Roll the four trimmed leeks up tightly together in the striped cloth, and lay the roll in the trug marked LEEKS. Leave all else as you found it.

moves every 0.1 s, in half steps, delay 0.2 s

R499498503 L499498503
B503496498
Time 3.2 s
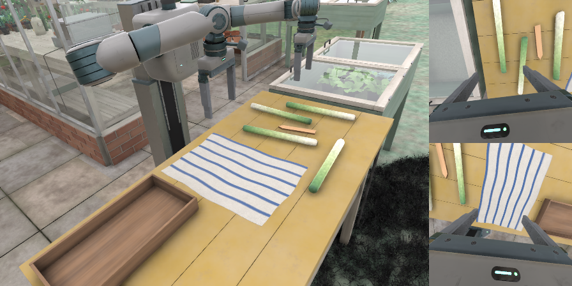C534 R497601459500600500445500417128e417547432 L584614546500600500445500417128e590563629

B510487494
B520475489
B528464484
B533456480
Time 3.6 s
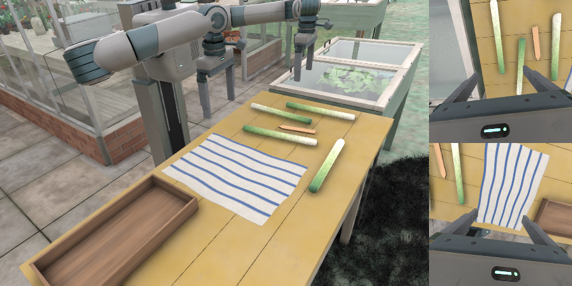C534 R495600454500600499443499418128e415547426 L584614539500600499443499418128e591563620

B535453479
B534456480
B529463483
B521473487
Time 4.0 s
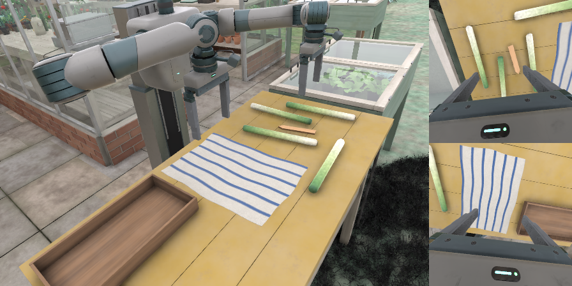C534 R488602424500600501438500421128e406547404 L582614504500600500438500421128e593563587

B511485492
hold
hold
hold
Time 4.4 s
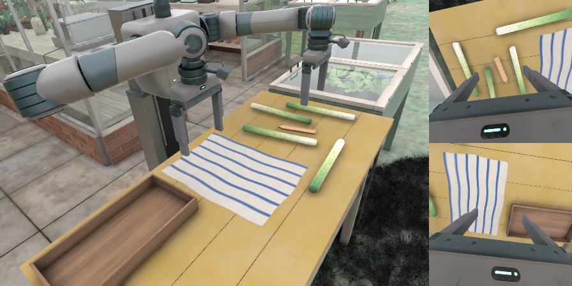C534 R484602414500600501436500423128e402547395 L580614491500600501436501423128e594563574

hold
hold
hold
hold
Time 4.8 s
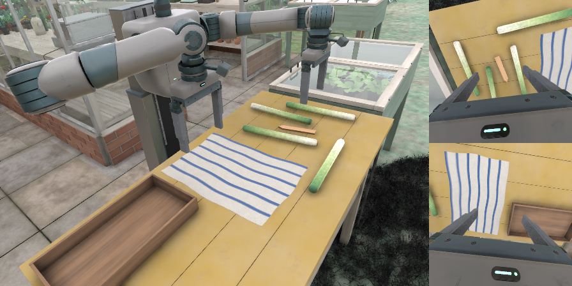C534 R484601415500600500436500423128e402547395 L580614492500600500436500423128e594563574

hold
hold
hold
hold
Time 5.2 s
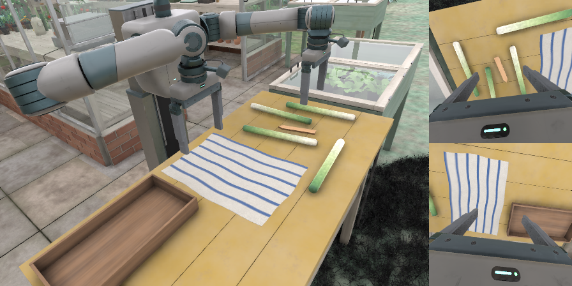C534 R484601415500600500436500423128e402547395 L580614492500600500436500423128e594563574

R536510512500516500497
R572522522500532500500
R605532531500544500497
R617538534500550500500
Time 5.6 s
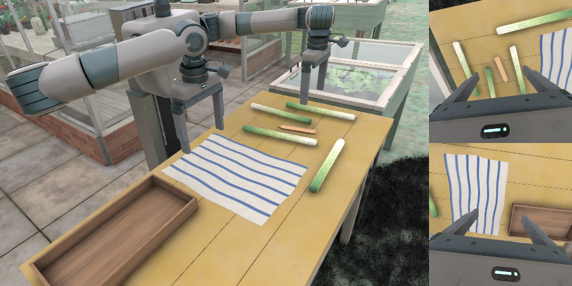C534 R488603415500600500432500427125e406547395 L580614492500600500436500423128e594563574

R620538535499552498497e624496511
R617538534499552498500
R617536534499552498497
R617536534499552498500
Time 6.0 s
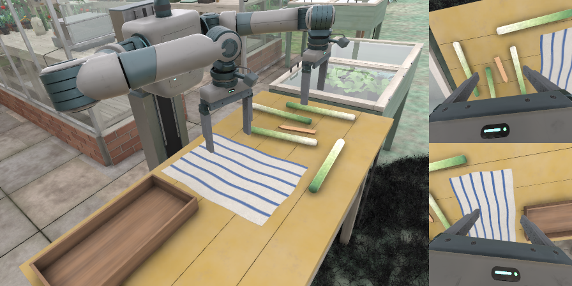C534 R506609420500600500414500448119e425546396 L580614492500600500436500423128e594563574

R619538533499552498497
R619538533499552498500
R620538535499552498497
R617538534499552498500
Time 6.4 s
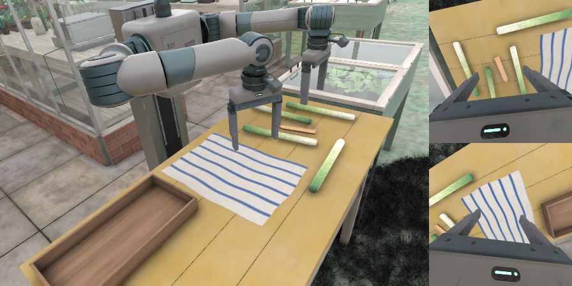C534 R525615425500600500403500475113e444548399 L580614492500600500436500423128e594563574

R617538534499552498497
R619538533499552498500e615520557
R619538533499552498497e613518564
R619536533499552498500
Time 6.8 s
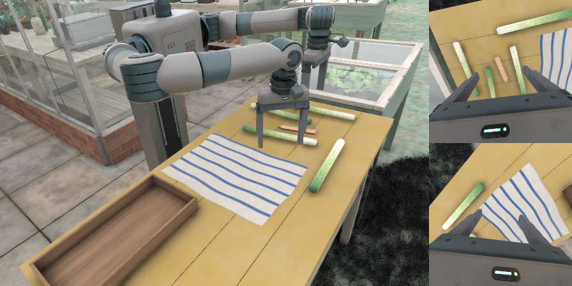C534 R544621430499600501400499503107e462551407 L580614492500600500436500423128e594563574

R617538534499552498497
R617538534499552498500
R618538531497552499497
R614544531497552499500
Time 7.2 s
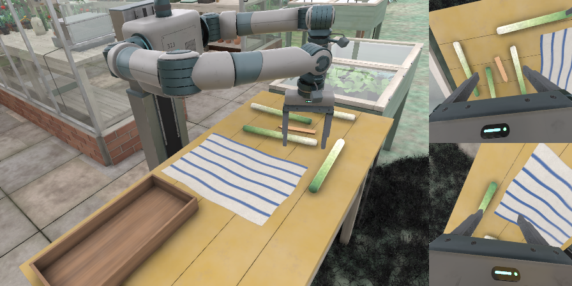C534 R563628435499600501405499531101e480554418 L580614492500600500436500423128e594563574

R598566527497544499497
R575584520498534496500
R545572512498522496497
R522544505
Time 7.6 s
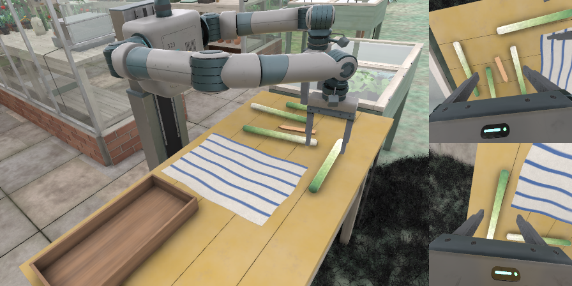C534 R580637439498600500416499554095e495561433 L580614492500600500436500423128e594563574

R506516499499504498497
R498504501
R496500502499500498497
hold
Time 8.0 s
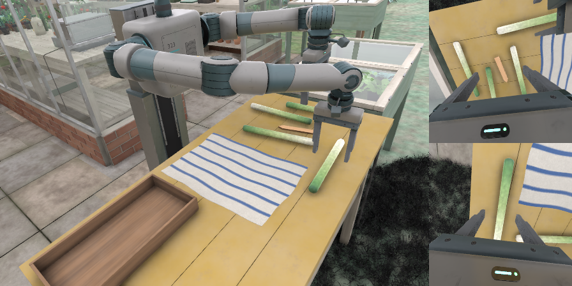C534 R583643439499600500419500558089e498565436 L580614492500600500436500423128e594563574

R497498499500500500497
hold
R496498500500500500497
hold
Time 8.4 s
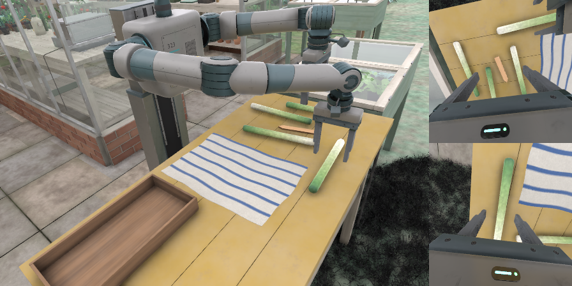C534 R583643439500600500419500558083e498565436 L580614492500600500436500423128e594563574

R496498500499500498497
hold
R498496501500500500497
hold
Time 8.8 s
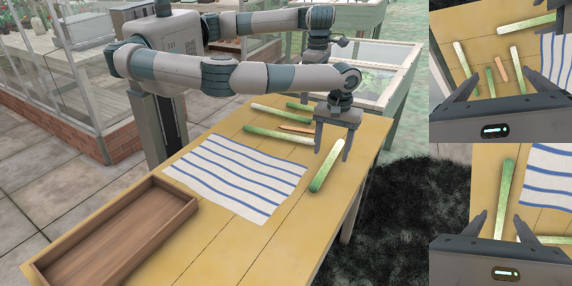C534 R583643439500600499419500558077e498565436 L580614492500600500436500423128e594563574

R496498502500500500497
R496498500
R496498500500500500497
hold
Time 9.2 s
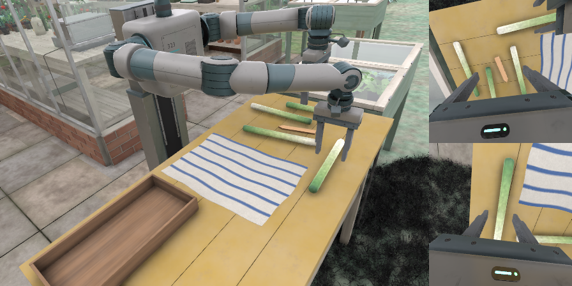C534 R583643440500600499419500558071e498565436 L580614492500600500436500423128e594563574

R498498501500500500497
hold
R496498500500500500497
hold
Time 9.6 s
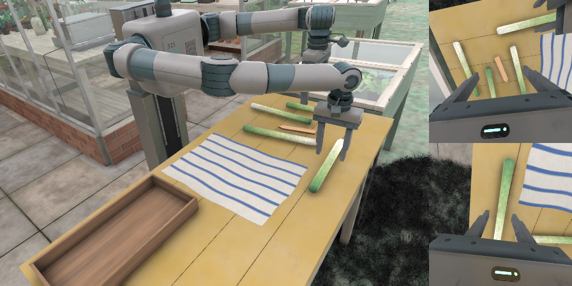C534 R583643440500600500419500558065e498565436 L580614492500600500436500423128e594563574

R496498500502500499497
hold
R498498501500500500497
hold
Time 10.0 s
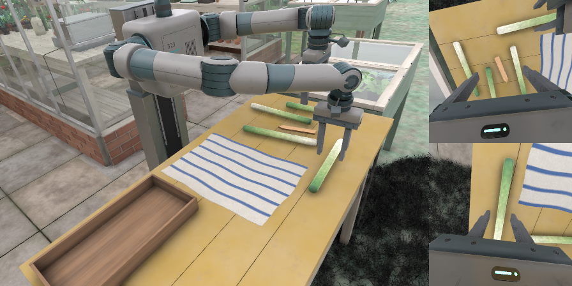C534 R583643439500600500419500558059e498565436 L580614492500600500436500423128e594563574

R496498500500500500497
R496496500
R496498500499500498497
R495514503
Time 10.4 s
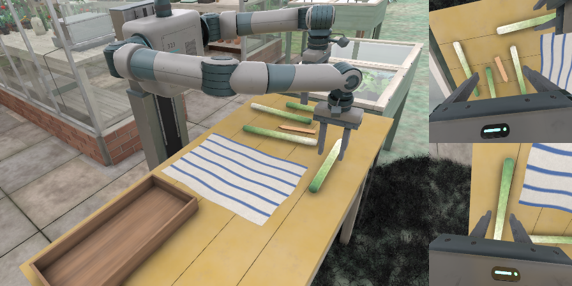C534 R583643439499600500419500558053e498565436 L580614492500600500436500423128e594563574

R492542506500498500500
R491558509502498499500
R493558508
R495542504
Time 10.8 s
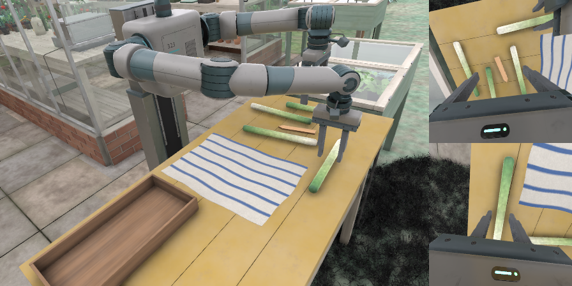C534 R582648440500600500418500558050e498568436 L580614492500600500436500423128e594563574

R494524501500500500497
R496508500500500500497
hold
R498498501500500500497
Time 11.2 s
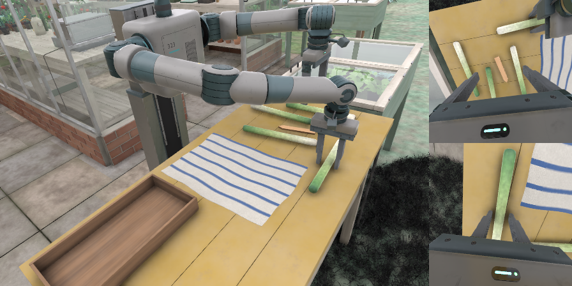C534 R582653441500600500418500558047e498571436 L580614492500600500436500423128e594563574

hold
R498498501500500500497
hold
R496498500499500498497
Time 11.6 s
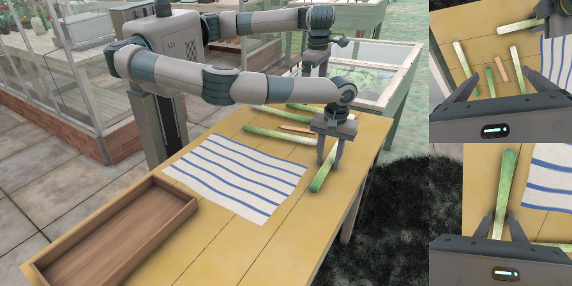C534 R582653441500600500418500558041e498571436 L580614492500600500436500423128e594563574

hold
R496498500500500500497
R496498500500500500500
R498498501500500500497
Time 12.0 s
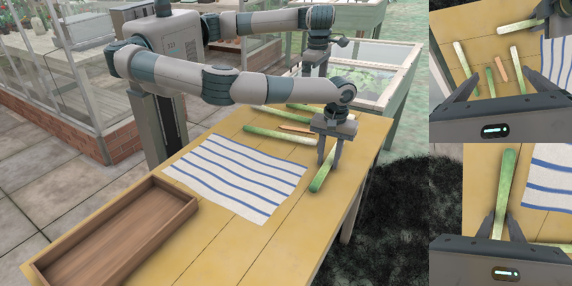C534 R582653441500600500418500558035e497571435 L580614492500600500436500423128e594563574

hold
R498498501500500500497
hold
R496498500500500500497
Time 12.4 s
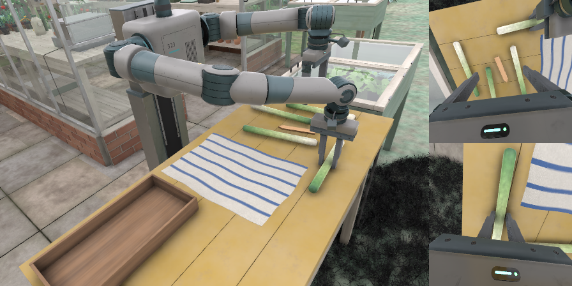C534 R582653441500600500418500558029e498571436 L580614492500600500436500423128e594563574

hold
R496498500500500500497
hold
L496498500500500500497
R496468500 L484508523
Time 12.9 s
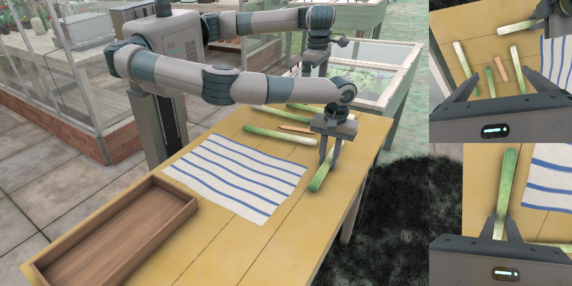C534 R582653441500600500418500558027e498571436 L580614492500600500436500423128e594563574

R496424500 L465526558500500500497
R478388499 L447540590
R449378499500502500500 L437548611500500500497
R412402495 L433552617
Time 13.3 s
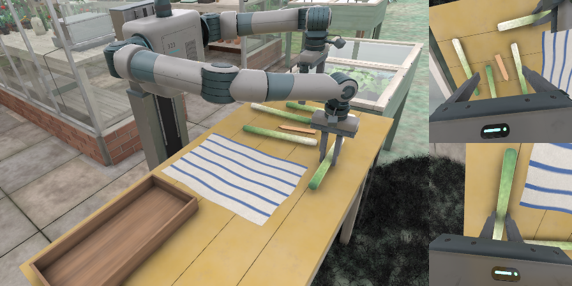C534 R582645440500600500418500558027e497566434 L577617498500600500436500423122e595565580

R379440490502504499500 L431554618500502500497
R357470487502504499500 L430556616
R346488487503506501500e381478400 L431558618503502501497
R343496489e383478413 L439570603
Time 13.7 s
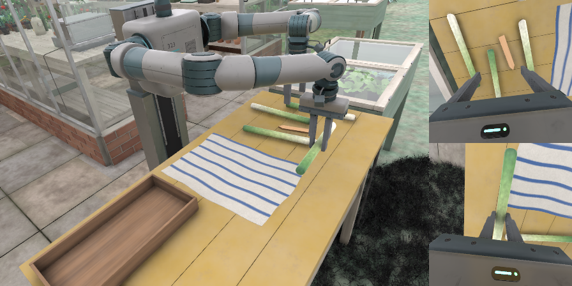C534 R566634439501600499419501559027e483557420 L567626517501600499436500423116e595570596

R344498491502506504500e383486422 L453590584503500501497
R344498491501506502500e379492428 L468586554501500502500
R343500489e378494435 L480558529501500502497
R342502487501504502500e371494440
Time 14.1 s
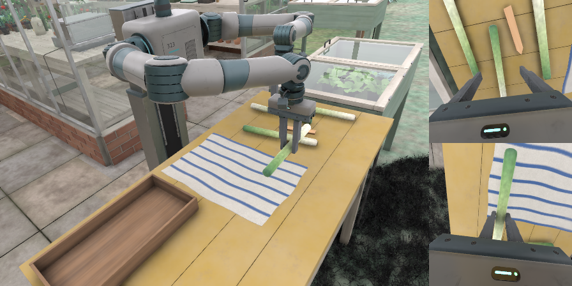C534 R543633438501600500421501561027e464554407 L559638531500600500436500423110e594577608

R342504487501506502500 L495506503500500500497
R362530491 L496500502
R394566494 L498498501500500500497
R431576499
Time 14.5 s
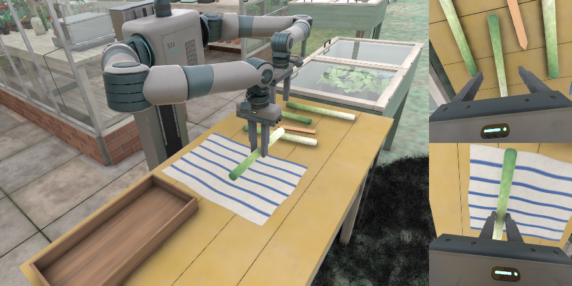C534 R519634436501600499423501563027e443553398 L558642532500600500436500423104e593579609

R464558499 L500500500500500500497
hold
L498498501500500500497
hold
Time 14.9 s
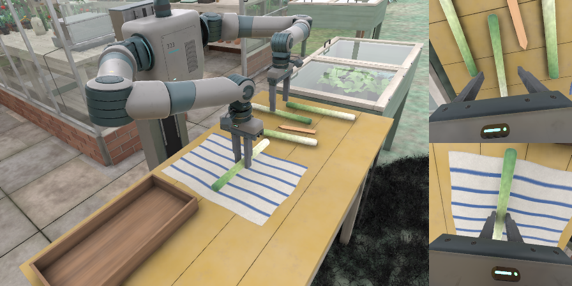C534 R511644436500600500423500564027e438559396 L558642532500600500436500423098e593579609

L498498501500500500497
hold
L498498501500500500497
hold
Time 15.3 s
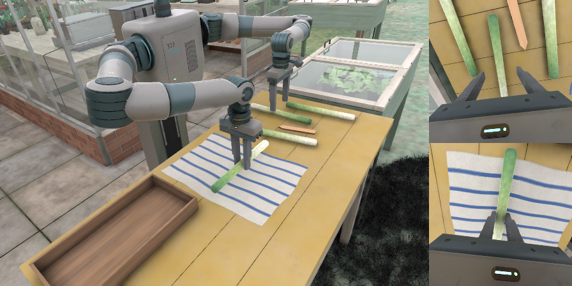C534 R511644436500600500423500564027e437559396 L558642532500600500436500423092e593579609

R498496501 L496496502500500500497
hold
L496496502500500500497
L498498501
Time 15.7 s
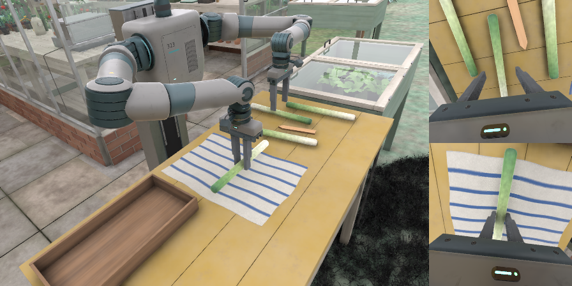C534 R511644436500600500423500564027e437559396 L558642532500600500436500423086e593579609

L498498501500500500497
hold
L498498501500500500497
hold
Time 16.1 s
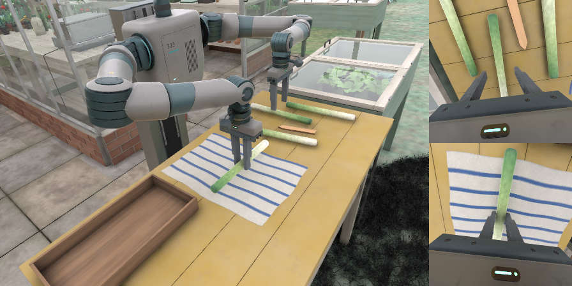C534 R511644436500600500423500564027e437559396 L558642532500600500436500423080e593579609

L498498501499500498497
hold
L498498501500500500497
L498498501500500500500
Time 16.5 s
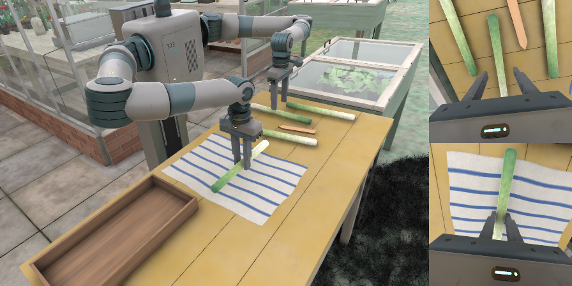C534 R511644436500600500423500564027e437559396 L558642532500600500436500423074e593579609

L498498501500500500497
hold
L498498501500500500497
hold
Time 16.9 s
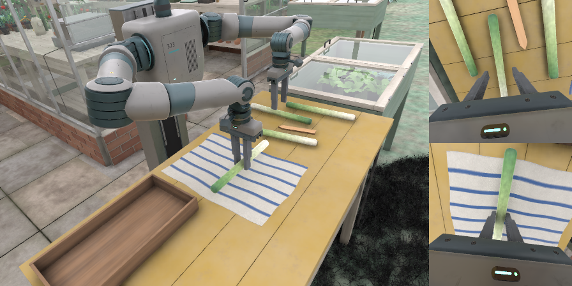C534 R511644436500600500423500564027e437559396 L558642532500600500436500423068e593579609

L498498501500500500497
hold
L498500501500500500497
hold
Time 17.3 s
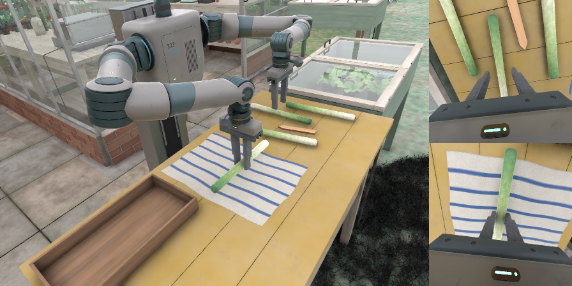C534 R511644436500600500423500564027e437559396 L558642532500600500436500423062e593579609

L498500501500500500497
L498498501
L498498501500500500497
hold
